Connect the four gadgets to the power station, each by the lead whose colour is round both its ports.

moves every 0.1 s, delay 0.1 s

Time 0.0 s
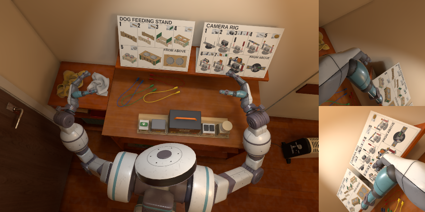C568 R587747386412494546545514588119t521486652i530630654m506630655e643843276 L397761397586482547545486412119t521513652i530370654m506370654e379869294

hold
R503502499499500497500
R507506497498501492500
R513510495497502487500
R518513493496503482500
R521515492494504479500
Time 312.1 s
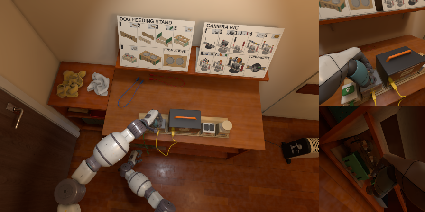C568 R455971320554584507502491600024t522528653i522589655m509554593e504880219 L496817354542591494487500401003t521459653i524425655m509446593e386774251

hold
hold
hold
hold
hold
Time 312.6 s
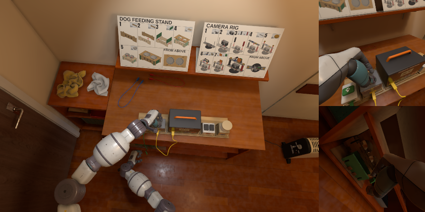C568 R455971320554584507502491600024t522528653i522589655m509554593e504880219 L496817354542591494487500401003t521459653i524425655m509446593e386774251

hold
hold
hold
hold
hold
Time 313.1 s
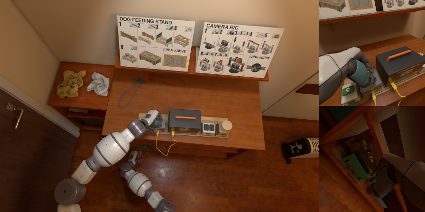C568 R455971320554584507502491600024t522528653i522589655m509554593e504880219 L496817354542591494487500401003t521459653i524425655m509446593e386774251

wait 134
R502502502497497498500
R504504505493492495500
R505507508489488492500
R506508509487485491500
R507509510487483490500
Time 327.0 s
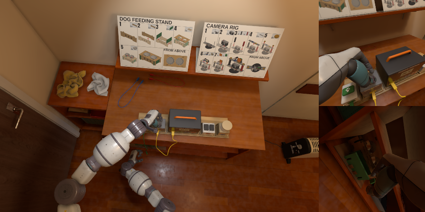C568 R456972321559581505492499600024t522528653i522589655m509554593e504879221 L496817354542591494487500401003t521459653i524425655m509446593e386774251

R508510510487482489500
R512508511490485491500
R517505511493489493500
R519502510496494497500
R514499508e511496506
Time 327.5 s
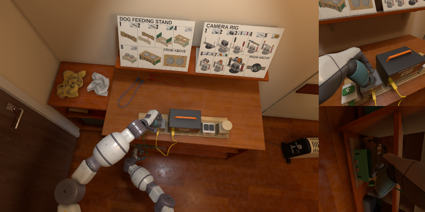C568 R463976326570571508468522592024t522528653i522589655m509554593e505875228 L496817354542591494487500401003t521459653i524425655m509446593e386774251

R509499504
hold
hold
hold
hold
R501500500501501500500t500502501i500495500
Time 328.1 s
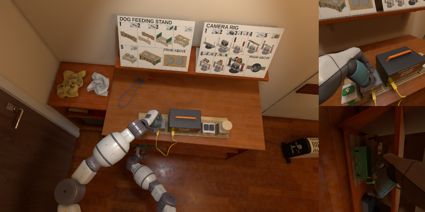C568 R467976329570571508466523591024t522528653i522589655m509554593e508874229 L496817354542591494487500401003t521459653i524425655m509446593e386774251

R502500501501501501500t500504501i501493500
R502500501501501501500t500504500i501493499
Rt500506500i501493500
Rt499505500i500495500
Rt500505500i500496500
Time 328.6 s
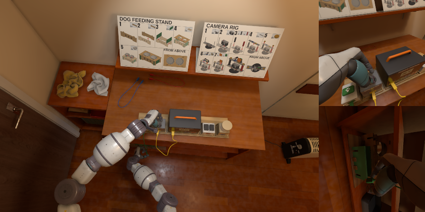C568 R467976329570571508467522592012t522534654i524579655m509554593e508874229 L496817354542591494487500401003t521459653i524425655m509446593e386774251

Rt500505500i501494500
Rt500505500
Rt500505500i501495500
Rt500502499i500498499
Rt501511496i501489496m500500498
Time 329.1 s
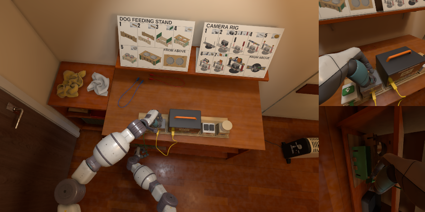C568 R467976329570571508467521592005t522539654i524574655m509554593e508874229 L496817354542591494487500401003t521459653i524425655m509446593e386774251

Rt502521493i503479492m500499496
Rt503528490i505473489
Rm500500496
Rm500500496
Rm500500496
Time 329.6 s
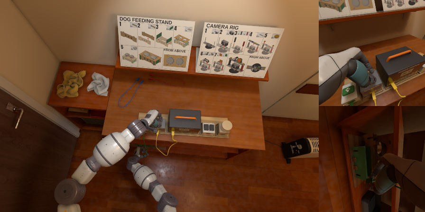C568 R467976329570571508467521592002t521541653i525572655m509554588e508874229 L496817354542591494487500401003t521459653i524425655m509446593e386774251

Rm500500496
hold
Rm500500496
hold
Rm500501497
R500497494499501501500
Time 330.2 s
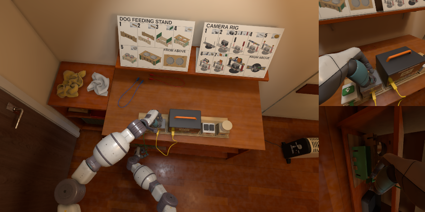C568 R467976329570571508467521592002t521541653i525572655m509554581e508874229 L496817354542591494487500401003t521459653i524425655m509446593e386774251

R500491483498504502500
R499482471496507505500m500501499
R497472463495509508500
R494462463494510512500
R490453469494511517500e533504482
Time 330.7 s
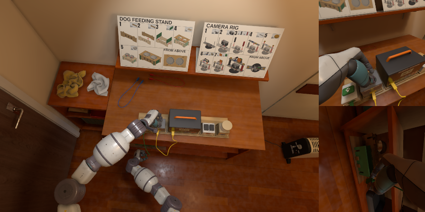C568 R466969318565576500473523593003t521541653i525572655m509555579e517877223 L496817354542591494486500401003t521459653i524425655m509446593e386774251

R486447478494510522500
R486445482494509524500
R485445484495509525500
R485445484495509525500t505527490
R485445484495509525500e516503482
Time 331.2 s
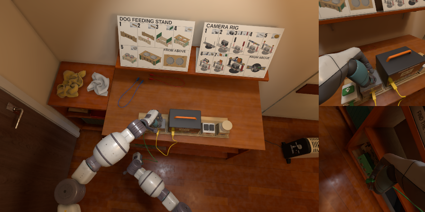C568 R458944306531594484479523595003t521541653i525572655m509556579e532879213 L496817354542591494486500401003t521459653i524425655m509446593e386774251

R485446484495508526500e515504482
R485447484496508526500e511505480
R485448483496508526500
R485447483496508526500
R486447484497507526500
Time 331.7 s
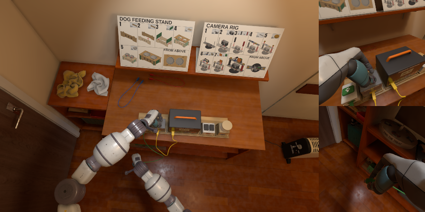C568 R447915296481595477484520597003t522541653i525572655m509556579e538882200 L496817354542591494486500401003t521459653i524425655m509446593e386774251

R490446488498506523500
R495444493500504519500
R502442500503501515500
R508442505505500510500
R512442508506499507500
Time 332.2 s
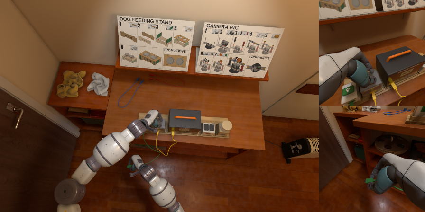C568 R443889293451585480485515598003t522541653i525572655m509556579e539884194 L496817354542591494486500401003t521459653i524425655m509446593e386774251

R513443509506498506500
R515444510506499506500
R517445511506501506500
R523453510505506506500
R532465509503515505500
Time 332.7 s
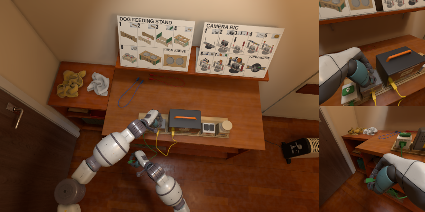C568 R450860298442581489484502599003t522541653i525572655m509556579e544880201 L496817354542591494487500401003t521459653i524425655m509446593e386774251

R537479507500522504500
R538489506499526503500
R536496505499527503500
R536498505499527503500
R536499505499527503500
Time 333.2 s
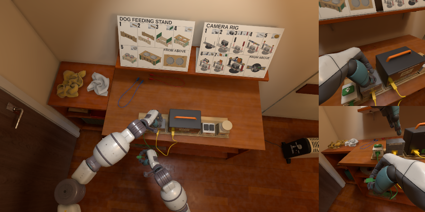C568 R467849302436576512519500598003t522541653i525572655m509556579e543882194 L496817354542591494486500401003t521459653i524425655m509446593e386774251

R536498505500528502500t506526490
R535498505500528502500
R534498505500528502500
R534498506500527502500
R534498506500528502500e479505497
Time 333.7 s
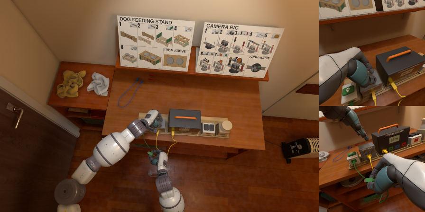C568 R485847306445573540561503579003t523541653i525573655m509556579e532887186 L496817354542591494487500401003t521459653i524425655m509446593e386774251

R534498506501528502500e496500503
R534498506501528502500e498499506
R534498506501528502500e488501509
R533498507501528502500e483501512
R532498507502528502500e497498517
